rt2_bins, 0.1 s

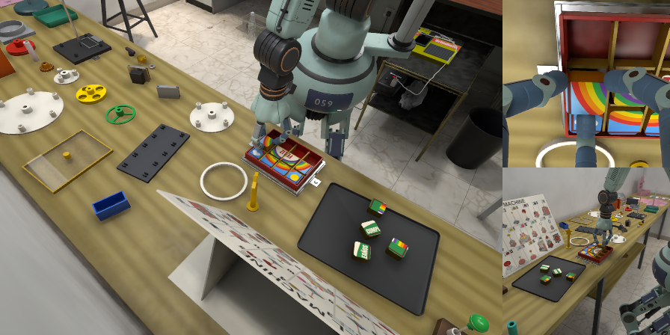R 287 -193 46, 0 0 -100, 88 47 0, 35, tips 0 -26 146, 22 12 146, -23 13 146. Base. Camera 850 -203 609, -63 -3 -78, -10 99 4

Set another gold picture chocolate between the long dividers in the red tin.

0 128 128 128 128 128 128 192 128 126 129 130 130 129 126 130 129 128 128 128
